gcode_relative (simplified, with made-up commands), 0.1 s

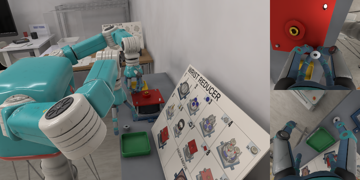R 337 -210 110, -1 1 -100, 100 -4 -1, 121, tips 0 -67 123, 67 0 123, 0 67 123, -67 0 124. L 430 48 93, 0 0 -100, -58 -81 0, 20, tips 0 16 122, 15 0 122, 0 -17 122, -18 0 122. Base. Camera 363 -820 510, 7 90 -43, 99 -11 -8

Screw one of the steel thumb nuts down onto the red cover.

T2 G91 G1 X-0.7 Y0.6 Z0.0 A-0.1 B0.0 C-12.8 S4.6
